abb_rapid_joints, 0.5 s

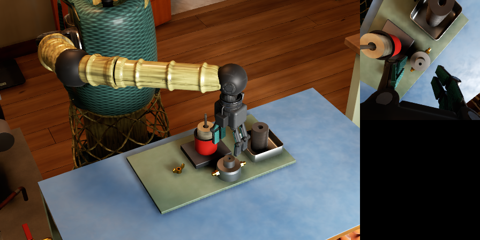R joints 115 2 79 61 -62 -94 -61, 826 181 997, -2 1 -100, 88 48 -2, 70. Torso joints 422. Camera 2065 -343 2171, -74 22 -63, 31 95 -3
MoveAbsJ [114.8,2.3,79.0,61.4,-62.4,-94.0,-61.2], vmax, fine, tool0;
g_MoveTo 69.6;
Set_torso [421.7];

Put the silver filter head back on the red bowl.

MoveAbsJ [113.0,3.1,77.8,64.3,-63.8,-90.8,-60.0], vmax, fine, tool0;
